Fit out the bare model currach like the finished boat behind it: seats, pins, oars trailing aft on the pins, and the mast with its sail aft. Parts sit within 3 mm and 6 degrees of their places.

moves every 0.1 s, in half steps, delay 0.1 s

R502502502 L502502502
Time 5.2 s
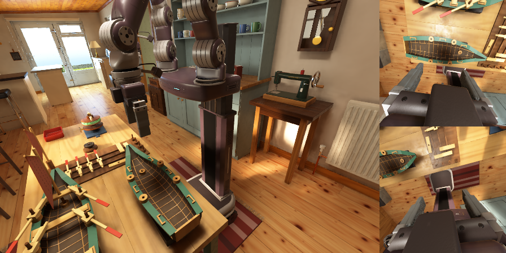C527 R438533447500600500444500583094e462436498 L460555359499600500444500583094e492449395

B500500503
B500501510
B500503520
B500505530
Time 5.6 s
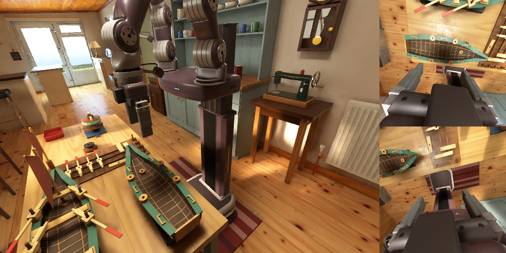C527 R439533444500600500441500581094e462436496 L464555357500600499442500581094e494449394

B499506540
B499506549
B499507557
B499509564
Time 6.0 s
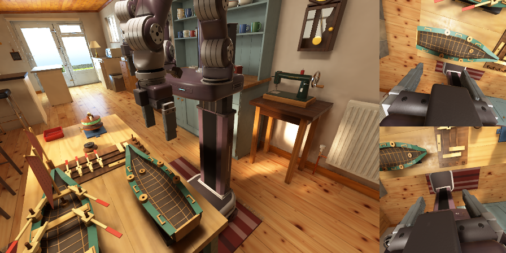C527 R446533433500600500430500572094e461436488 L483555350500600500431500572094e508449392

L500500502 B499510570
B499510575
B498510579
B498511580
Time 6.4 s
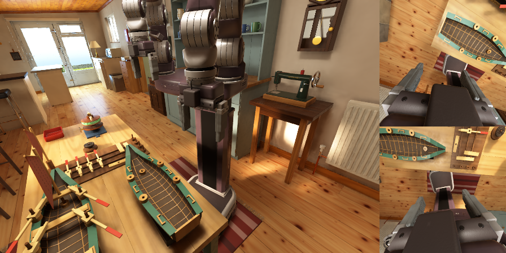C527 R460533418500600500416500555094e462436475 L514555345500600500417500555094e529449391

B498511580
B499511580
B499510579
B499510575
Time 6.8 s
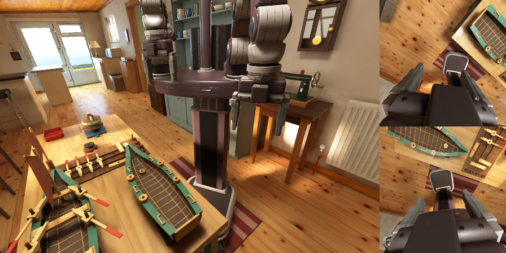C527 R478533406500600500406500533094e467436461 L548555348500600499406500534094e551449396

B498510571
B499509565
B499508558
B499507550
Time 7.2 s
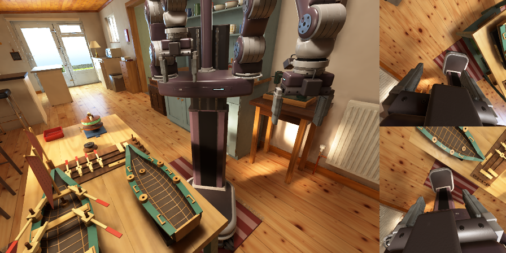C527 R495533399500600500401500514094e473436451 L575555356500600499401500515094e569449404

B499505542
B500504532
R496502502 B500503522
B500502511
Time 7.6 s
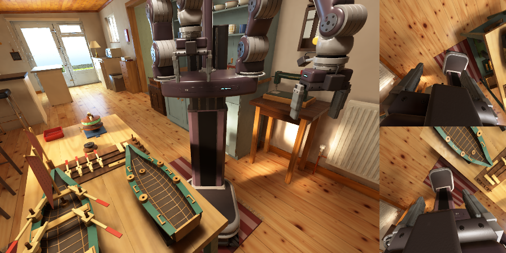C527 R504533397500600500400500504094e477436447 L588555363500600499400500505094e577449410

hold
hold
hold
hold
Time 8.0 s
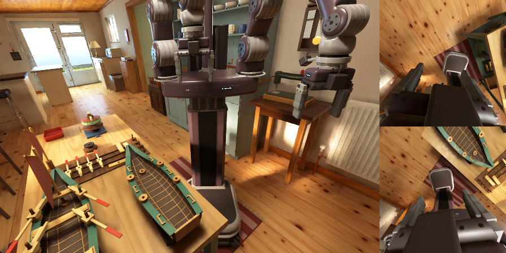C527 R504533397500600500400500503094e477436447 L588555363500600499400500504094e577449410

hold
R490510501500508500488
R476520498500518500460
R454534493500534500460
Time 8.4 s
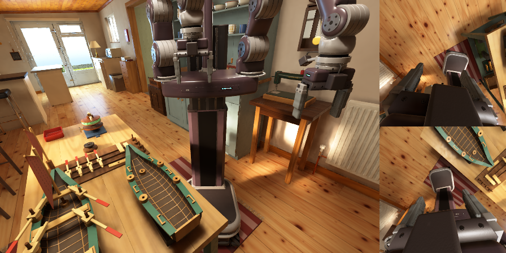C527 R502535397500600500400500509094e477436446 L588555363500600499400500504094e577449410

R433550487500550500460
R409564484500568500500
R391572481498582502464
R383576482498588504500
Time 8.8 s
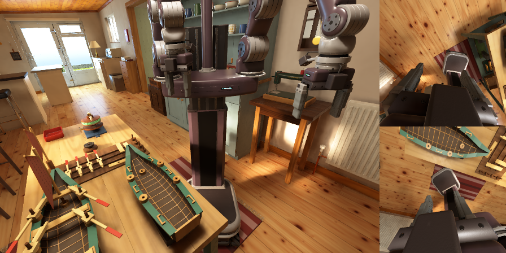C527 R484547392501600500416501554034e476438437 L588555363500600499400500504094e577449410

R385578486500590504500
R390578498500588502500
R393576511498584504500
R398576525498582504500
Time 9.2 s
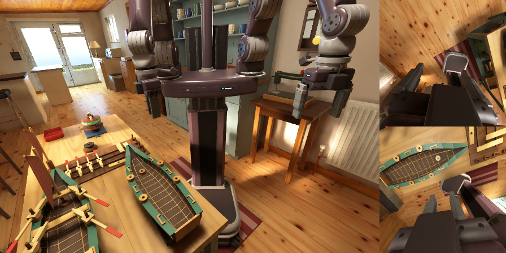C527 R460564391501600501465500594034e466445422 L588555363500600499400500504094e577449410

R405576538500582504500
R410576552500578504500
R415578564500574504500
R423576577500570502500
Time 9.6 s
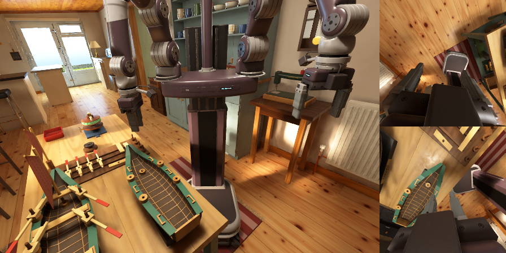C527 R440580401501600501522499598034e448456414 L588555363500600499400500504094e577449410

R428576587500568502500
R431576594498562502500
R435576594498558502500
R446576583500548502500
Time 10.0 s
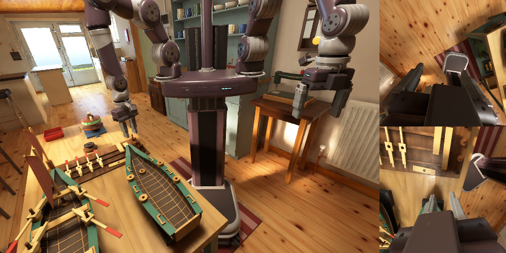C527 R425596420501600500564500577034e425471421 L588555363500600499400500504094e577449410

R457574565502538502500
R471568542502526504500
R484558525502514504500
R493540512502506502500
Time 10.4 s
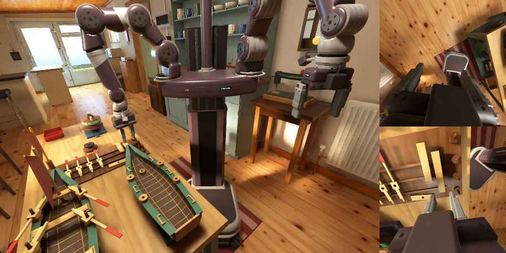C527 R418611430501600500578500562034e413485428 L588555363500600499400500504094e577449410

R500526504
hold
R502506500
hold
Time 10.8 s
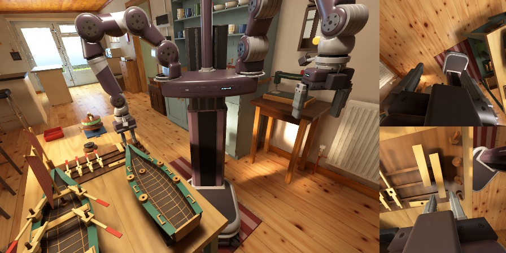C527 R418614430500600501579500562034e412488428 L588555363500600499400500504094e577449410

hold
R500502502
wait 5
R502502502
hold
hold
R502502502
hold
hold
R500508500
R498514498
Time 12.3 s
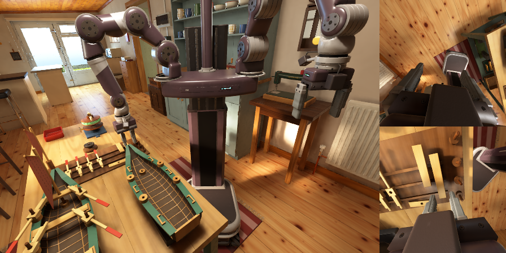C527 R418614430500600501579500562034e412489428 L588555363500600499400500504094e577449410

R498524498498500502500
R498534500
R500540500
R502538500
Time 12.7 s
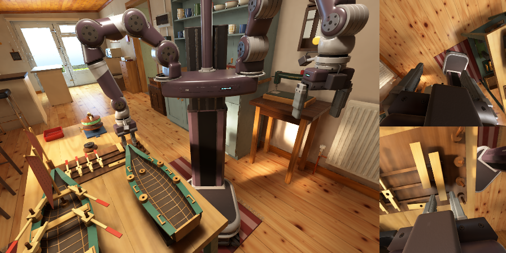C527 R417620430500600500579500562034e410496427 L588555363500600499400500504094e577449410

R502528502
R500518502500500500500
hold
hold
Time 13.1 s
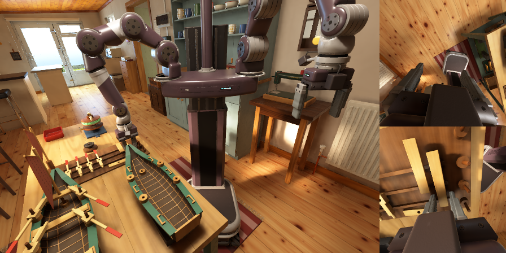C527 R417625430500600500579500562034e409500427 L588555363500600499400500504094e577449410

R502502502500500500481
hold
hold
hold
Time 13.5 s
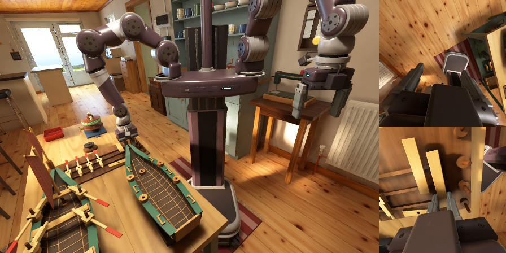C527 R417625430500600500579500562021e409500427 L588555363500600499400500504094e577449410

hold
R500502500500500500493
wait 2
R502502502500500500504
R502500502
R502492502
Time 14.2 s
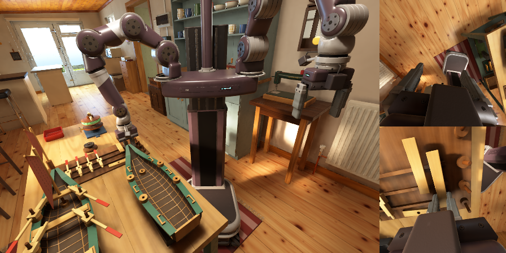C527 R417625430500600500579500562021e409500427 L588555363500600499400500504094e577449410

R500480502
R502460502
R502442500
R504432496500498500500
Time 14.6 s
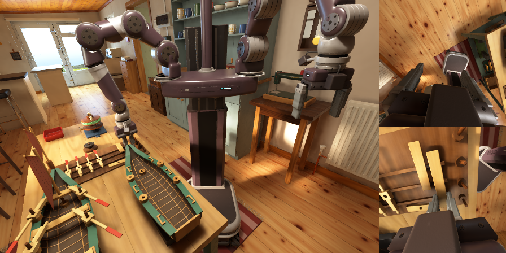C527 R417617430500600500579500562021e411491427 L588555363500600499400500504094e577449410

R505426490500494500500
R510422473500486500500
R518422449500474500500
R525424424500462498500
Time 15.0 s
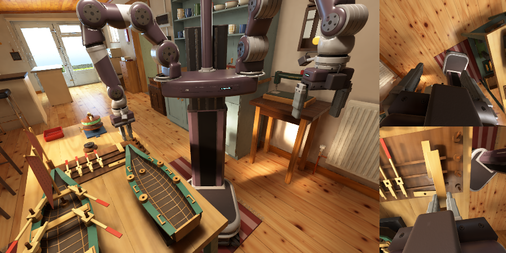C527 R419600424499600500572501570021e421474424 L588555363500600499400500504094e577449410

R533426404500454498500e580420449 Le500498506
R541430395500446500500
R547438393502442500500
R557458398504440502500
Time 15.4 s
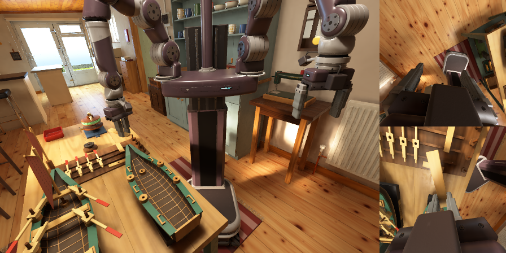C527 R428584402499600501541500591021e439460414 L588555363500600499400500504094e577449410

R567478404504436500500
R572494409504434500500
R580504415506434500500
R588518422506432500500
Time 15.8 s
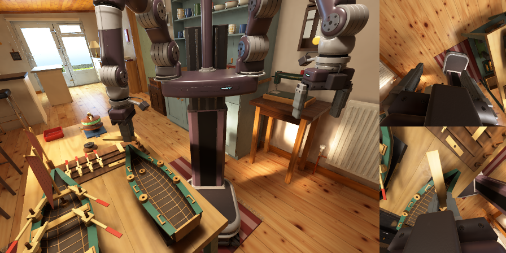C527 R443582382496600504495495600021e454460404 L588555363500600499400500504094e577449410

R595532430506434500500
R596550438506438498500
R592564446506444498500
R573568459506456498500
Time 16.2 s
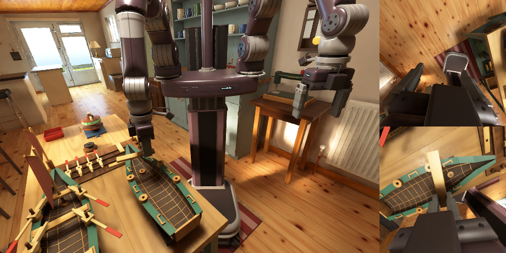C527 R463591369492599508452489587021e469471392 L588555363500600499400500504094e577449410

R552564471504470498500
R529548484500482498500
R512530495
R504514500
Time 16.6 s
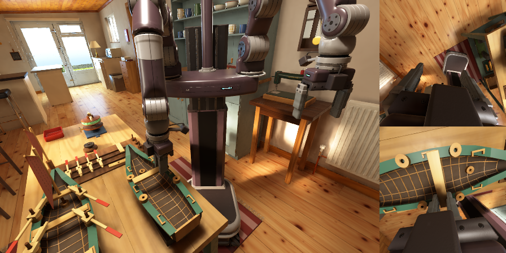C527 R471601364492599509439488579021e475480386 L588555363500600499400500504094e577449410

R500506500
hold
hold
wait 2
R500502504
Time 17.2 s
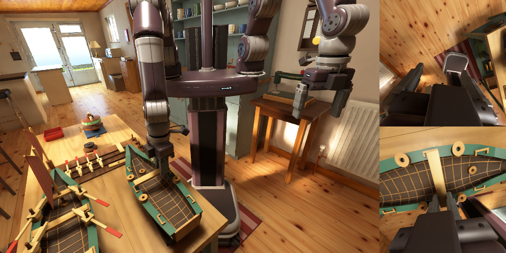C527 R471602364492599508439488579021e475481386 L588555363500600499400500504094e577449410

R498502504
hold
hold
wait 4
R500506500
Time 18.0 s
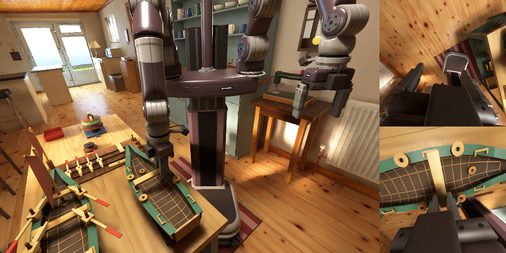C527 R471602364492599508439488579021e475481386 L588555363500600499400500504094e577449410

R500508498
R500510496500498500500
R500510496
R500510498
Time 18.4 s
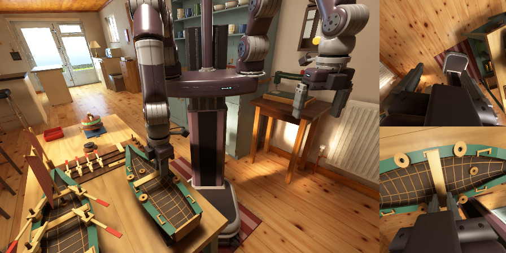C527 R471603363492599508439488578021e475483385 L588555363500600499400500504094e577449410

R502510500
R504508504
R504504506
R504502502500500498500
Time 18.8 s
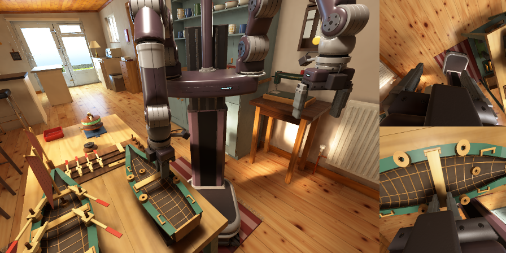C527 R472605363491599508438488578021e475484384 L588555363500600499400500504094e577449410

R506504500
R506504500496500494500
R504504500491500491500
R502506502487500489500
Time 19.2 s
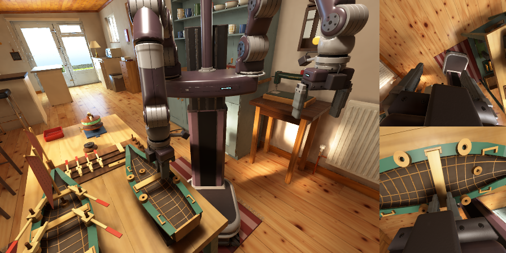C527 R472605363496600505438493578021e474483385 L588555363500600499400500504094e577449410

R500506502489500491500
R500504502492500495500
R500502502496500498511
R500502502
